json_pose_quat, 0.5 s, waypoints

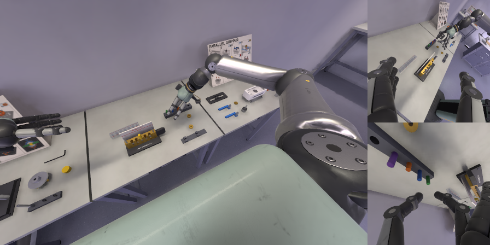R 596 -203 129, 31 47 -82, -81 58 3, 23, tips 0 -21 145, 23 102 129, 0 19 147, -23 102 129. L 510 248 308, 25 -81 -52, -78 -49 39, 126, tips 0 76 145, 23 -74 147, 0 -74 147, -23 -74 147. Base. Camera 120 -31 653, 52 -25 -82, -43 -90 0
{"right": {"position": [0.596, -0.203, 0.129], "rotation": [0.259, -0.433, 0.851, 0.146], "gripper": 0.023, "thumb": [0.000, -0.021, 0.145], "index": [0.023, 0.102, 0.129], "middle": [0.000, 0.019, 0.147], "ring": [-0.023, 0.102, 0.129]}, "left": {"position": [0.510, 0.248, 0.308], "rotation": [0.374, 0.804, -0.340, 0.314], "gripper": 0.126, "thumb": [0.000, 0.076, 0.145], "index": [0.023, -0.074, 0.147], "middle": [0.000, -0.074, 0.147], "ring": [-0.023, -0.074, 0.147]}, "base": [0.000, 0.000, 0.000]}

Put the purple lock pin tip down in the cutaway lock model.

{"right": {"position": [0.629, -0.280, 0.090], "rotation": [0.260, -0.432, 0.852, 0.145], "middle": [0.000, 0.020, 0.146]}, "left": {"position": [0.510, 0.247, 0.308]}}
